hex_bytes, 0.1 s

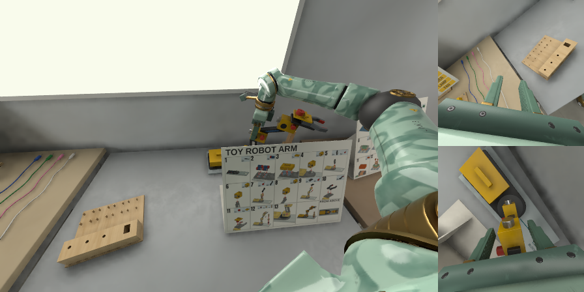R 154 377 509, -9 100 4, 34 -1 94, 64. L -566 274 62, 7 71 70, 70 46 -54, 33. Base. Head -29 42. Camera 561, 0 67 74, 100 0 0

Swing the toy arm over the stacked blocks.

7FB7FE80480780C7F26B3800800800800800800B41800800800800800
